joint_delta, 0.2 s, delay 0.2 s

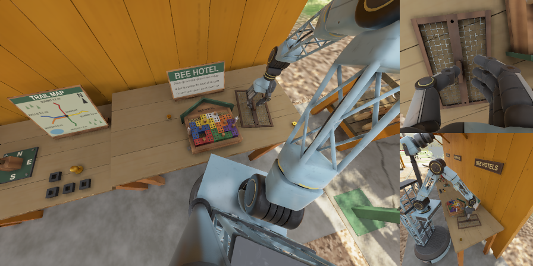R joints -2 29 6 113 -1 47 -94, 607 79 77, -16 2 -99, -21 98 6, 27, tips 0 -26 176, 30 24 178, 0 24 178, -30 24 178. Torso joints 452. Base. Camera -3 224 760, 39 14 -91, 34 -94 0

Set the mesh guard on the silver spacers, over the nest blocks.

R536502526534483387403501t500500500i500500500m500500500r500500500 B500500500
